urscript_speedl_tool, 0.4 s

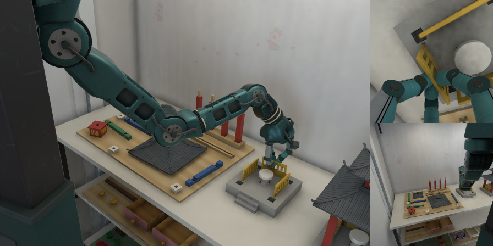R 296 649 909, 12 99 5, -98 10 19, 1, tips 0 -6 153, 12 7 151, -6 3 154. Base. Camera 732, 1 50 87, 100 -2 0

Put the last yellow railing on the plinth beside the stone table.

speedl(in_tool([0.006, -0.006, 0.016, -0.08, -0.06, 0.01]), a=5)
rq_move(255)
set_thumb([0.000, 0.000, 0.000])
set_index([0.000, 0.000, 0.000])
set_middle([0.000, 0.000, 0.000])
set_base([0.000, 0.000, 0.000])
